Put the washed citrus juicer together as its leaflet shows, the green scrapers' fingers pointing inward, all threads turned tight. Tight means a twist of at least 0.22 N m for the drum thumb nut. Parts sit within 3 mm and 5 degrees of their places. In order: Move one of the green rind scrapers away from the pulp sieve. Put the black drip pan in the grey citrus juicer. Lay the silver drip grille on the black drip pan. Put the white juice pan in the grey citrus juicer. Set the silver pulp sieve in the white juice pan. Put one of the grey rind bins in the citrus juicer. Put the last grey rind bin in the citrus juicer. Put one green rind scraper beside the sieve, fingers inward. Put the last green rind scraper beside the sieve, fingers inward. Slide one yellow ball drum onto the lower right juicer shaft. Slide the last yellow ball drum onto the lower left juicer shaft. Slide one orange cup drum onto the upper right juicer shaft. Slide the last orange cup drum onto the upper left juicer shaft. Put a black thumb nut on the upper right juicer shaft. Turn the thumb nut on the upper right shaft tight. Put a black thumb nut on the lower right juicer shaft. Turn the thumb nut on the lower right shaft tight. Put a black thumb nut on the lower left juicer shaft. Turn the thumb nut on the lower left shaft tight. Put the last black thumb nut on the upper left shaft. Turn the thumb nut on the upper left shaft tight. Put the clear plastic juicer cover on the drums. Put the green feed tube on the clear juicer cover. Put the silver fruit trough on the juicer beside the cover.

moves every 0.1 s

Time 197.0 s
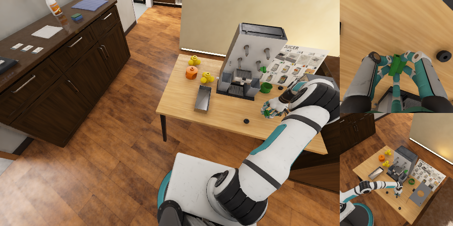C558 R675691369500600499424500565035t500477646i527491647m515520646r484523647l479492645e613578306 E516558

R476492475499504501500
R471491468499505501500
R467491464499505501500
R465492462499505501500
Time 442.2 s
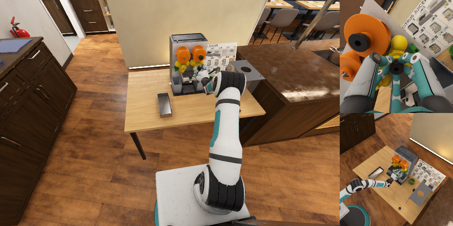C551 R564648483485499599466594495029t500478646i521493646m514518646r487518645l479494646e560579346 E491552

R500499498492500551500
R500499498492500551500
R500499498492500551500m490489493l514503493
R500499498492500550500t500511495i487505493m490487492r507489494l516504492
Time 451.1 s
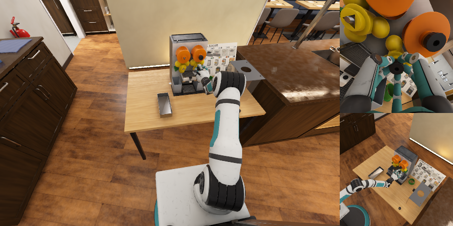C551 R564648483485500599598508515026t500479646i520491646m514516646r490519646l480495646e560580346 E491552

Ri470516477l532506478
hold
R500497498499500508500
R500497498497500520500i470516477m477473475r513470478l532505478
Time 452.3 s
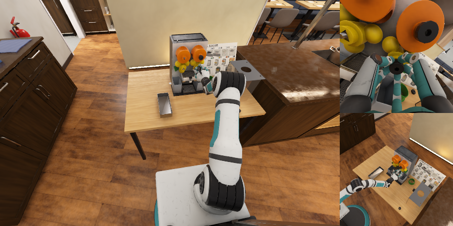C551 R564648483485500599591538514026t500479646i520491646m514516647r490518646l480495646e560580346 E491552

R501497498497500523500i471520476m475474475r511469477l532502478
R501497498498500513500
hold
Ri471521476m474475475r509467477l533500478
hold
R501498498t500513493i483509490m486486490r507483490l518502491
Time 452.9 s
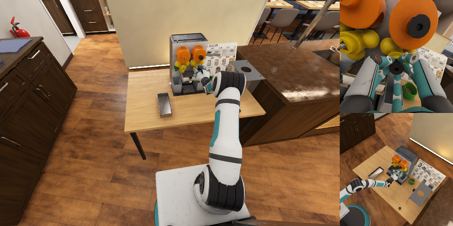C551 R564648483485500599585552513026t500479646i521492646m515516647r490519645l480495646e560579346 E491552

Rt500501500i499499500m500499500r501500500l500501500
Rt500499500i500499500m500501500r500501500l499500500
Ri500501500r499500500
Rt500500499i501501499m499500499r499499499l500499499
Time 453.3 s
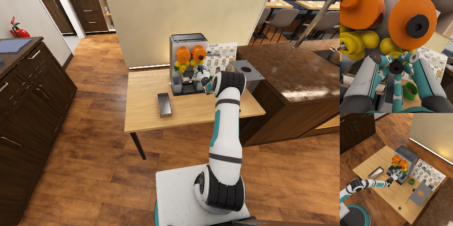C551 R564648483485500599584553513031t500477647i522489647m516517647r490521646l477496646e560579347 E491552

Rt500500499m500501499r499499499l501499499
Rt500495499i505500499m502504499r497502499l497497499
Rt500491500i509499501m504509500r492506500l493495500
Rt500489500i510499501m504509500r490508500l489493500
Rt500493500i507499501r493505501l493496501
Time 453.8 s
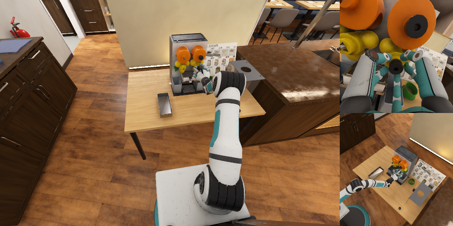C551 R564648483485500599584553513046t500468647i529489646m519524646r483526646l471491646e560579347 E491552

Rt500498500i503500500r497502501
hold
hold
hold
R501499495
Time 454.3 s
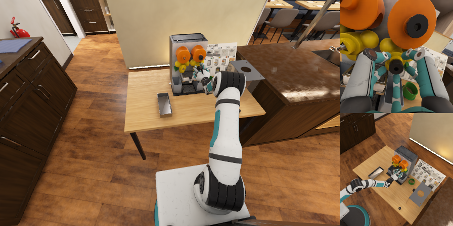C551 R564648483485500599584553513052t500466647i532489647m520527646r480528647l467489647e560579347 E491552

R501499490500500499500
R503499483500500498500
R505499477499500497500
R507500473496501493500
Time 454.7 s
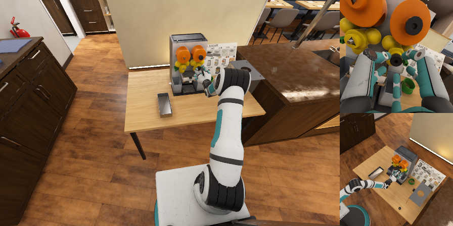C551 R566649475486502599586550511052t500466647i532489646m520527646r480528647l467489647e561575344 E491552

R508501472493502489500
R511504474489503485500
R515507477487503482500
R519510481485503479500
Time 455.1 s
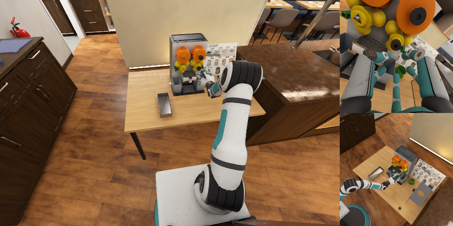C551 R571651465491519598595532502052t500466647i532489646m520527646r480528647l467489647e561564337 E491552

R522513484483504478500
R525515485481503478500
R528516485480502479500
R531516486480501480500
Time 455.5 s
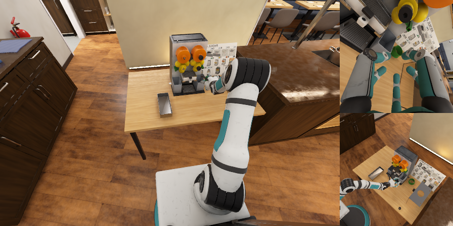C551 R584660457508548587600494494052t500466647i532489647m520527646r480528647l467489647e561559332 E491552

R532517486479499481500
R533518486478497482500
R533517486478495484500
R526512489484496489500
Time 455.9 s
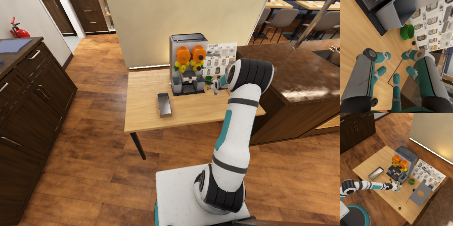C551 R598669451519570569594468506052t500466647i532489647m520527646r480528647l467489647e564560332 E491552

R516505493491497495500
R509502496494497498500
R508502497494497499500
R509503496494496499500
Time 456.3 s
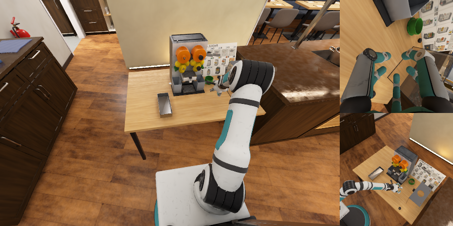C551 R603671449519576562593465514052t500466647i532489647m520527646r480528647l467489647e566561333 E491552

R509503495495497498500
R509503495495497497500
R509503496495497497500
R509503495494497497500
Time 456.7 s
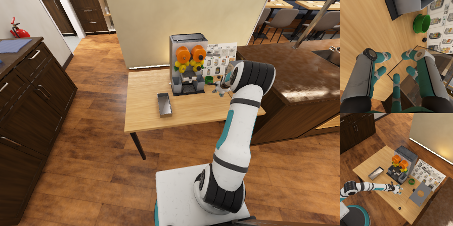C551 R606673447520580557590463521052t500466647i532489647m520527646r480528647l467489647e568563333 E491552

R515507491491494497500
R527512485484488496500
R537516480478482496500
R541516476478478497500
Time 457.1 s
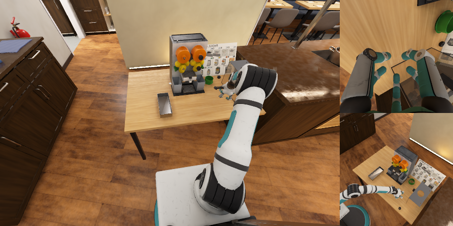C551 R617678441516590541583465544052t500466647i532489647m520527646r480528647l467489647e574568336 E491552

R542516473479476499500
R542515471480475500500
R540514471482475501500
R537512471484476502500
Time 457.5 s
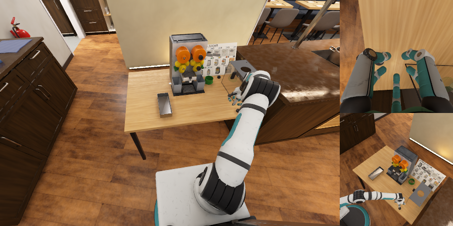C551 R637687427503599513555487583052t500466647i532489647m520527646r480528647l467489647e586581338 E491552

R531510473486479502500
R522507479490484501500
R513504487494490501500
R505501494497495500500
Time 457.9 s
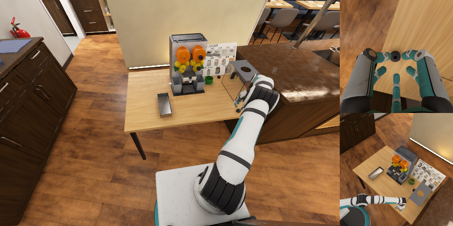C551 R645690419499600501537500593052t500466647i532489647m520527646r480528647l467489647e593592339 E491552

hold
hold
hold
hold
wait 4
